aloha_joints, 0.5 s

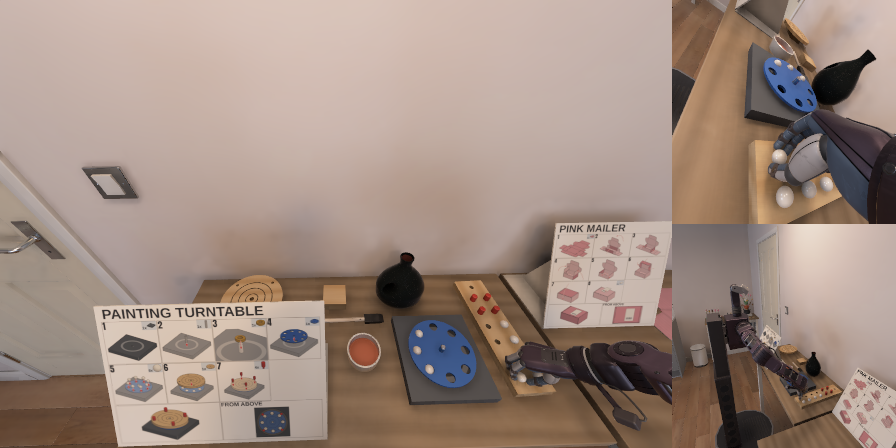R joints 15 88 -59 83 148 -42 -103, 322 -441 34, 0 0 -100, 57 82 0, 17, tips 13 24 104, 20 53 106, 5 54 105, -8 34 56, -18 33 50. Torso joints 730. Base. Camera 136 -7 643, 78 -2 -62, -3 -100 0
[0.266, 1.539, -1.031, 1.441, 2.587, -0.725, -1.806, 0.22, 0.013, 0.024, 0.104, 0.020, 0.053, 0.106, 0.005, 0.054, 0.105, -0.008, 0.034, 0.056, -0.018, 0.033, 0.050, 0.730, 0.000, 0.000, 0.000]

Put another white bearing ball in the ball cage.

[0.267, 1.555, -1.030, 1.475, 2.578, -0.709, -1.785, 0.00, 0.014, 0.037, 0.101, 0.019, 0.044, 0.104, 0.005, 0.047, 0.103, -0.008, 0.034, 0.053, -0.018, 0.033, 0.048, 0.730, 0.000, 0.000, 0.000]
